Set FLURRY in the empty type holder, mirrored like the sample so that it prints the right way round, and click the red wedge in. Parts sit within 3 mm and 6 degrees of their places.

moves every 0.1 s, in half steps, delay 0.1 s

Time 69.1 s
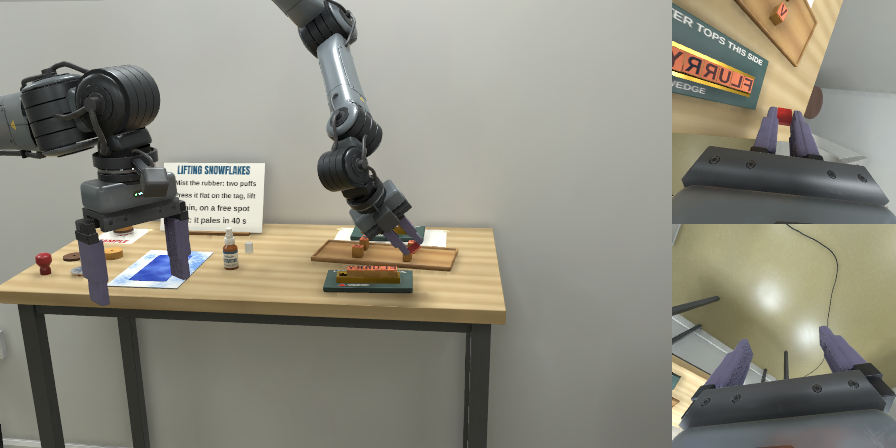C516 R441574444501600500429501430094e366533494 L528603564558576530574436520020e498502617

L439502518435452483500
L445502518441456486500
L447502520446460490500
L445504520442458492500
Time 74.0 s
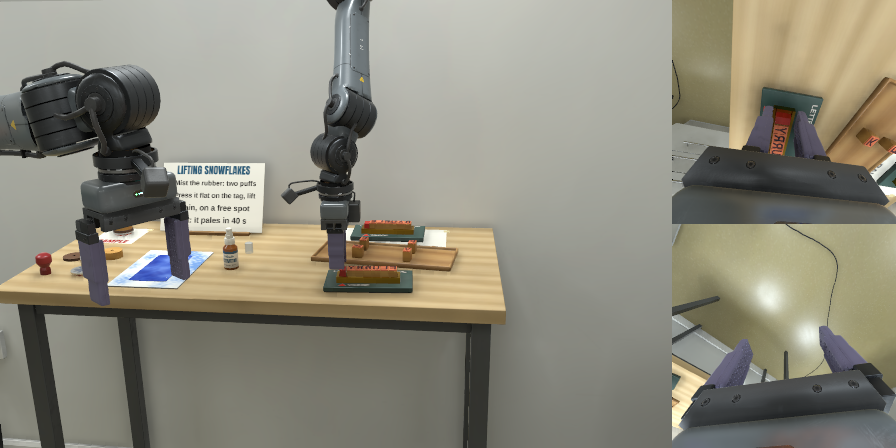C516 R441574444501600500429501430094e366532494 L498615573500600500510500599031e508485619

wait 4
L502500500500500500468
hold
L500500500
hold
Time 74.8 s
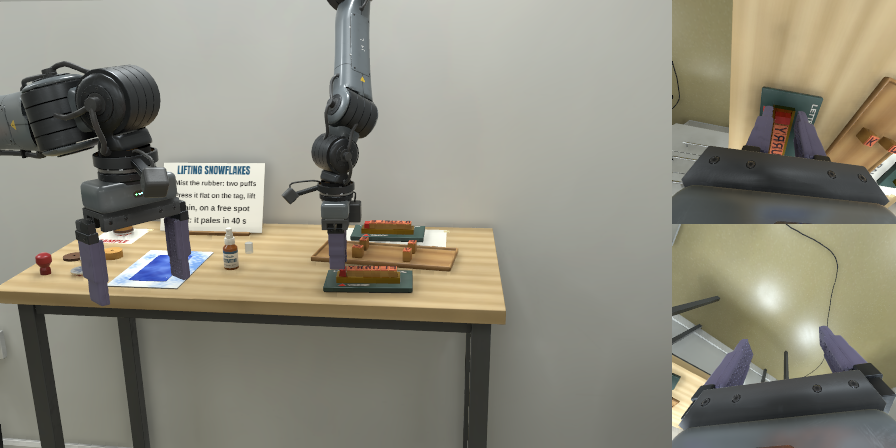C516 R441574444501600500429501430094e366532494 L498615573500600500510500599031e508485619

hold
hold
hold
hold
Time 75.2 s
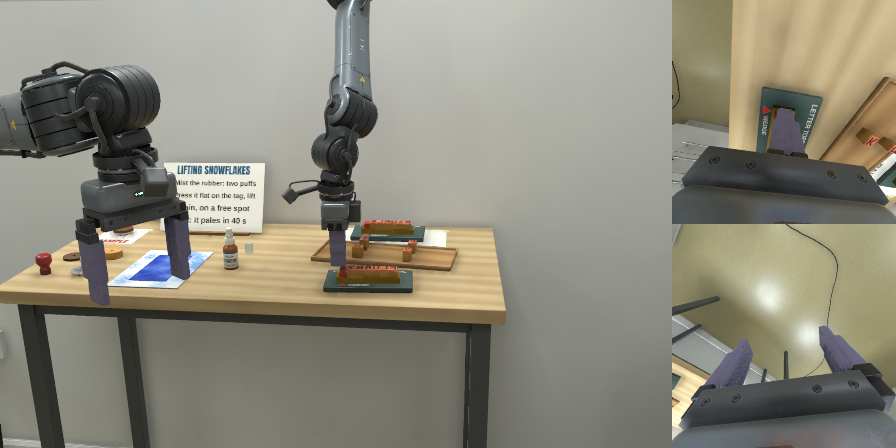C516 R441574444501600500429501430094e366532494 L498615573500600500510500599000e508485619

L500504500
L500510500
L500516500e500510492
L500516500
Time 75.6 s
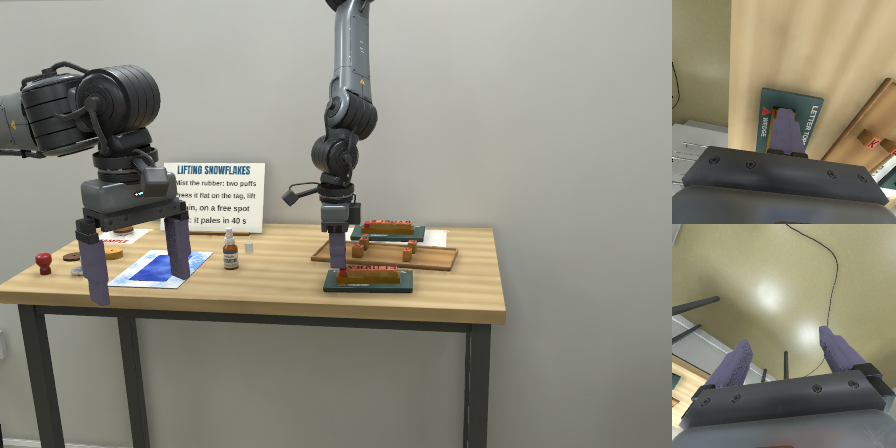C516 R441574444501600500429501430094e366532494 L498617573500600500510500599000e508486618

L500518500
L500522500
L500526500
hold
hold
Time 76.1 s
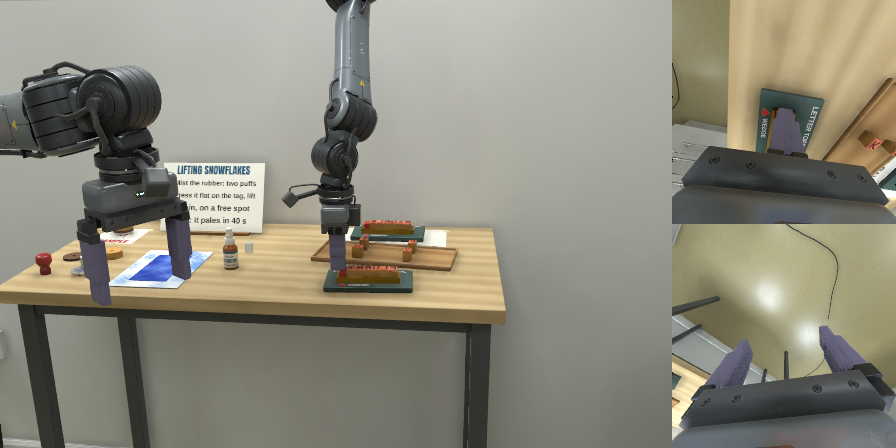C516 R441575444501600500429501430094e366532494 L498617573500600500511500599000e508486618

L500514500500500500532
L500502500
L500498500
hold
L502500500
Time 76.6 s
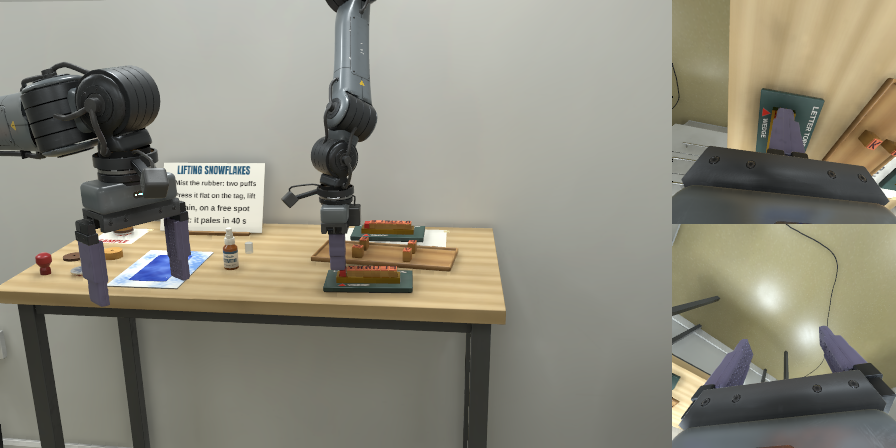C516 R441574444501600500429501430094e366533494 L498617573501600500511500599000e508486618

L502504500
L500506500
L498506500
L500506500
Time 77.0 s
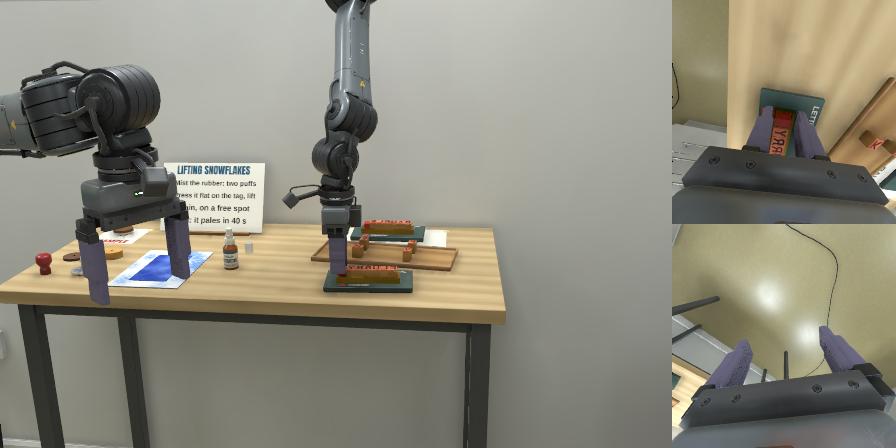C516 R441574444501600500429501430094e366532494 L498618573500600500511500599032e508486618

L500506500
L500506500
L500506500
hold
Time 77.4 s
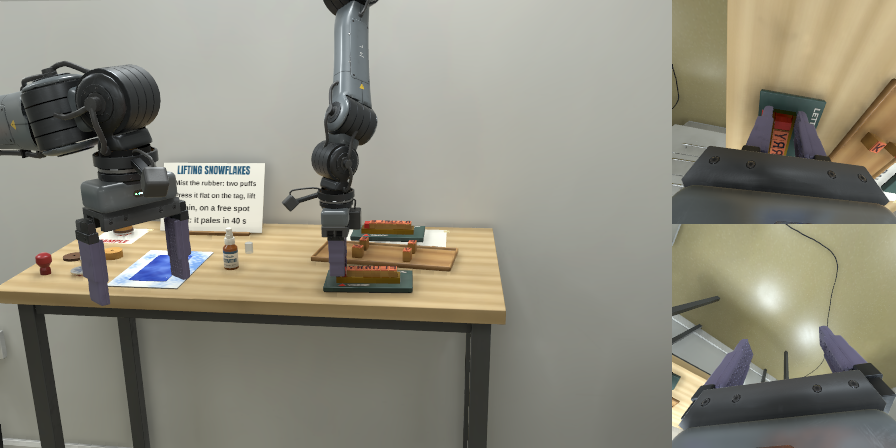C516 R441574444501600500429501430094e366532494 L498619573500600500511500599032e508487617

hold
hold
L500500500500500500497
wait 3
L500500500500500500497
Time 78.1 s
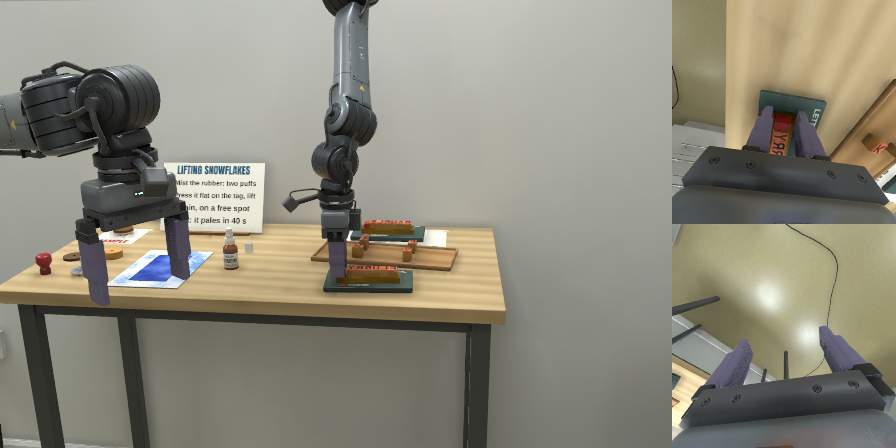C516 R441574444501600500429501430094e366532494 L498619573500600500511500599029e508488617

hold
L500500500500500500497
hold
L500500500500500500497
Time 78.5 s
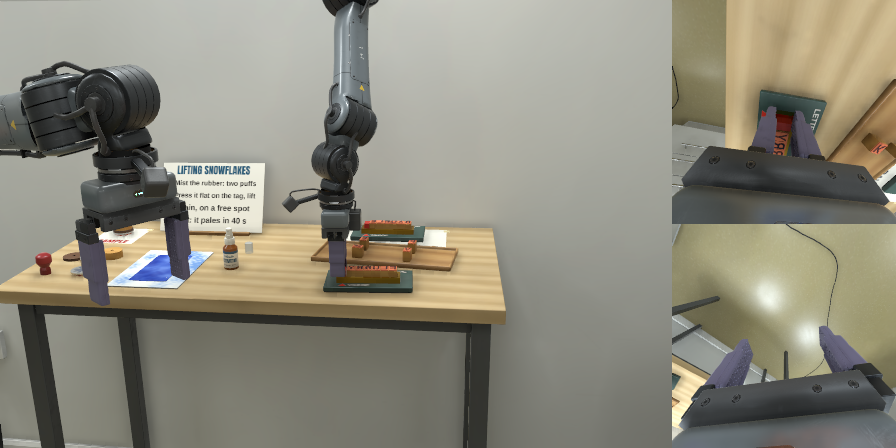C516 R441574444501600500429501430094e366532494 L498619573500600500511500599024e508488617

hold
L500500500500500500497
hold
hold
hold
L500498500
hold
hold
L500498500500500500529
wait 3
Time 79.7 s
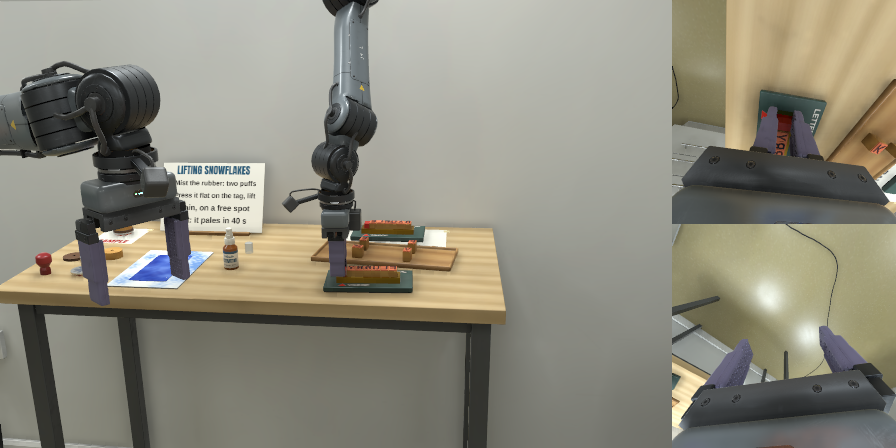C516 R441574444501600500429501430094e366532494 L498619573500600500511500599022e508488617

hold
hold
hold
hold
L500488500
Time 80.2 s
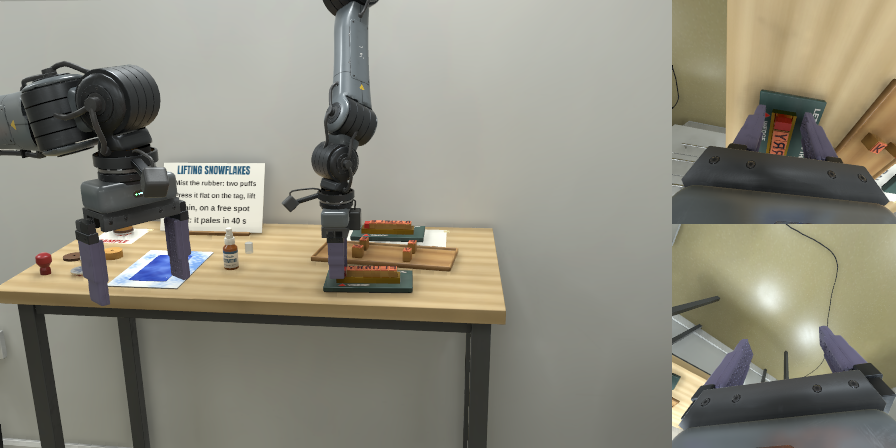C516 R441574444501600500429501430094e366532494 L498619573500600500511500599050e508487617

L500466500
L496440502500500496500
L482418501500500488500
L468416501499500478500
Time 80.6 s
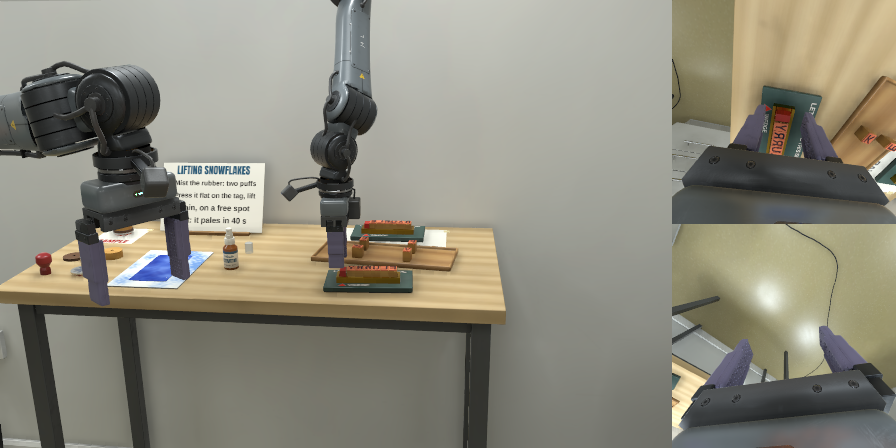C516 R441574444501600500429501430094e366532494 L497612573502600500511500599050e510481619

L454426500499500468500
L450440500499500468500
L456454500499500472500
L470464499499500478500
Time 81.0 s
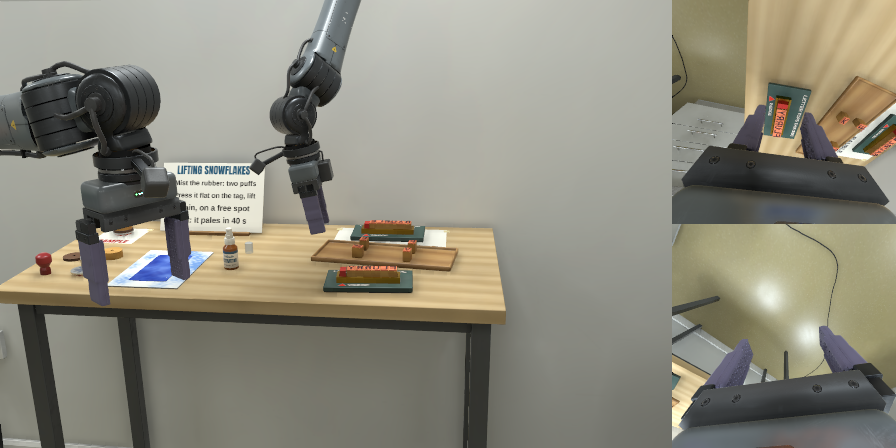C516 R441574444501600500429501430094e366532494 L487594573524597499511498599050e510474623

L478476501499500484500
L486486503500500490500
L494492504
hold
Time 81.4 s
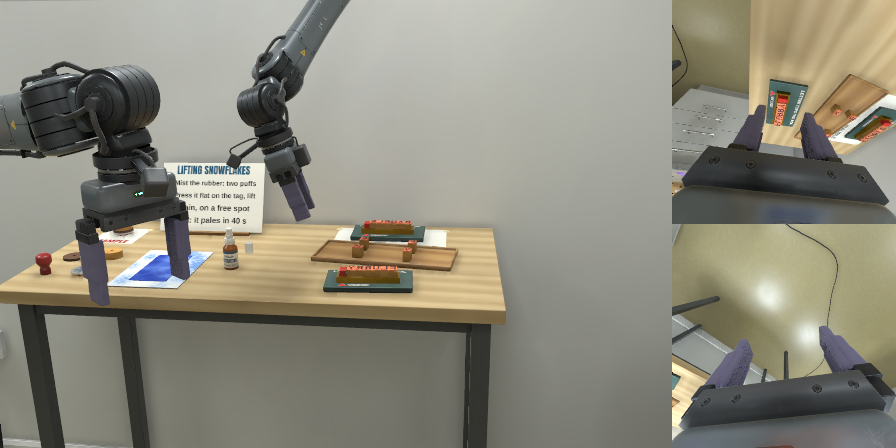C516 R441574444501600500429501430094e366532494 L483589574534594499510497599050e508477624

hold
L500500498
hold
hold
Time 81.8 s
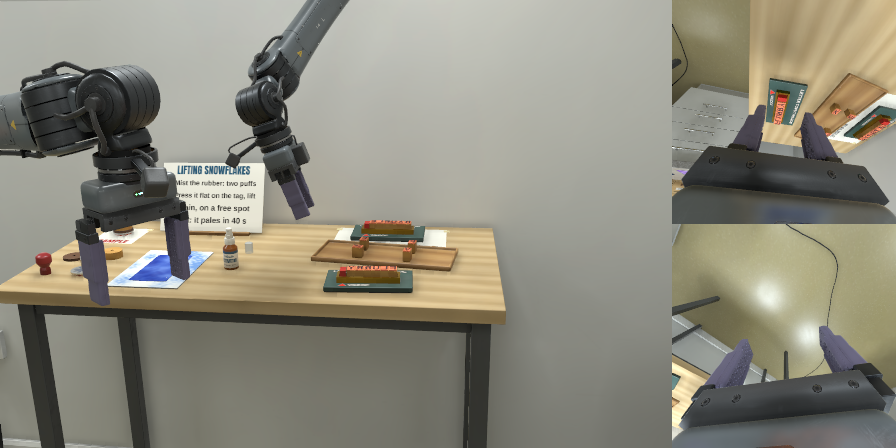C516 R441574444501600500429501430094e366532494 L483589574534594499510497599050e508477624

hold
hold
hold
hold
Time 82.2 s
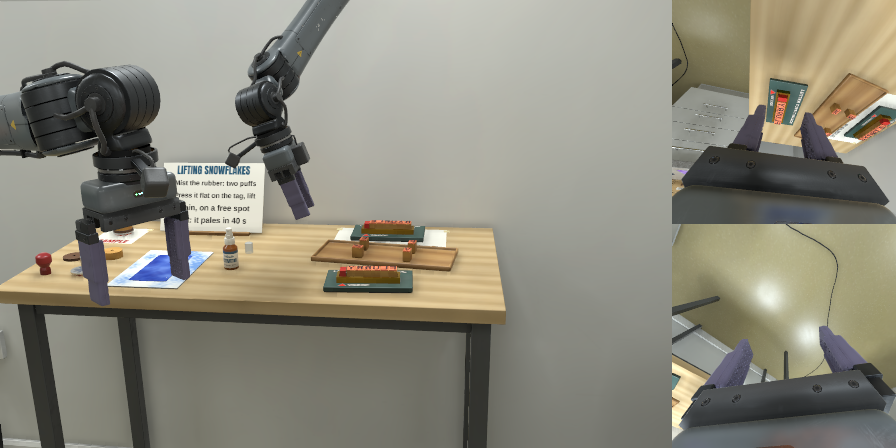C516 R441574444501600500429501430094e366532494 L483589574534594499510498599050e508477624

hold
hold
hold
hold
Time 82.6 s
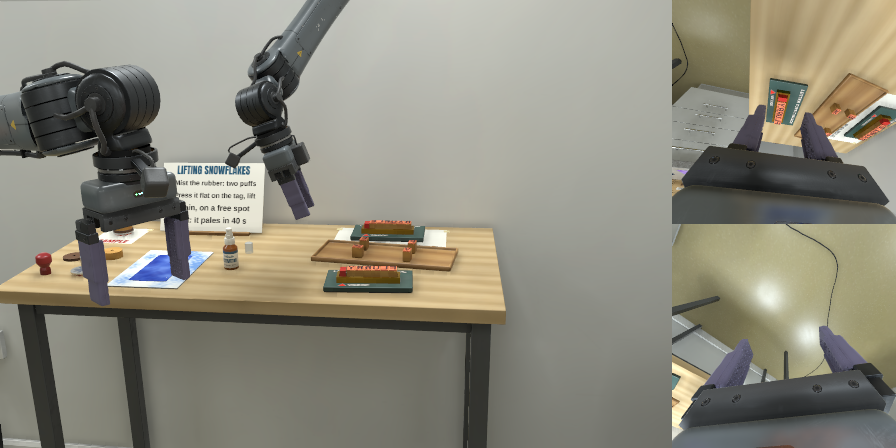C516 R441574444501600500429501430094e366532494 L483589574534594499510498599050e508477624

done
